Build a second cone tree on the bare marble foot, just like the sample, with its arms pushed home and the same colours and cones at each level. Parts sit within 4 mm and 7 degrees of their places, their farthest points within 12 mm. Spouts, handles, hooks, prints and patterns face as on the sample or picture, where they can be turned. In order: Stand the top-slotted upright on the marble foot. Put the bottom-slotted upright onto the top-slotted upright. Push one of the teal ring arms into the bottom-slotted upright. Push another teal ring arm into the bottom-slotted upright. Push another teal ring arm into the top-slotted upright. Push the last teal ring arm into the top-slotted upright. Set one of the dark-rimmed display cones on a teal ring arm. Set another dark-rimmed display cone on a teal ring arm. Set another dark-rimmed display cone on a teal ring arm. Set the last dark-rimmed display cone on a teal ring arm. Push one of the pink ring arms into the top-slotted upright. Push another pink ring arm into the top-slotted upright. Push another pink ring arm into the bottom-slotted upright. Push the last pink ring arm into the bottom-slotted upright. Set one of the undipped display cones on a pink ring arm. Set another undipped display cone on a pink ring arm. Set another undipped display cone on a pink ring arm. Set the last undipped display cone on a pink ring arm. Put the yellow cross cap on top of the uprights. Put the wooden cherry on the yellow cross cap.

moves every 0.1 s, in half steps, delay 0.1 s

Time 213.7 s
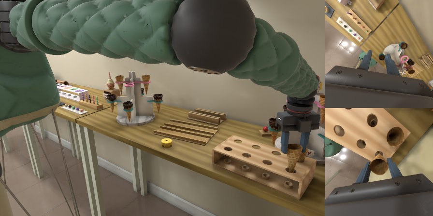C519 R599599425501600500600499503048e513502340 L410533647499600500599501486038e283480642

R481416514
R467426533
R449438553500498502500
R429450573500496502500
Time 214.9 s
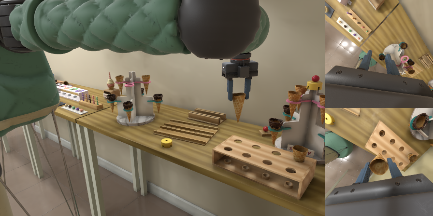C519 R561566464501600500600499508048e517498346 L410533647499600500599501485038e283480642

R410464591
R410464591500496500500e548490578
R412464589e546486584 Le512494503
R414464589502498500500e547490590
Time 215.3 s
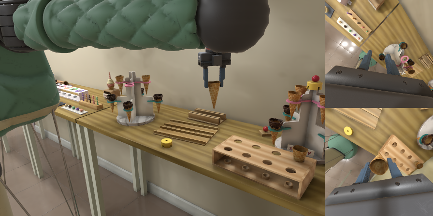C519 R543559484500600500599500510048e525497358 L410533647499600500599501486038e283480642

R414466587502498500500e545492596 Le513508505
R414462589500496500500e544486606
R412466589500496502500e543490610
R412464589500496502500e537484617
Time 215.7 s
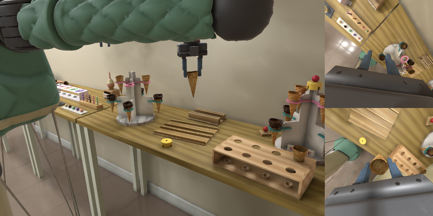C519 R525553502501600500599499512048e534494376 L410533647499600500599501486038e283480642

R414464587
R414466587500496500500
R414460589
R416468584502498500500e516480627
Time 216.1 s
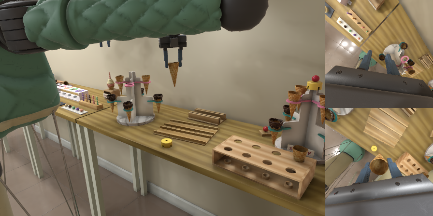C519 R507545522501600500599499515048e541490400 L410533647499600500599501486038e283481642

R414472587502496500500e511482632
R412484589e505488636
R414500587500496502500e497498637
R418514584
